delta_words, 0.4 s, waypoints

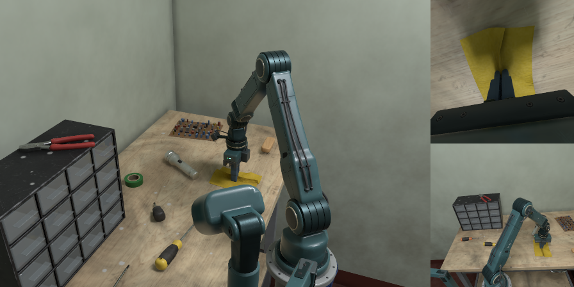R 74 790 1177, 0 100 1, 39 0 92, 2. Camera 804, 0 49 87, 100 -1 0

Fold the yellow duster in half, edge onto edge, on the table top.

R right 2 up 27 away 2 tipaway 0 close 2
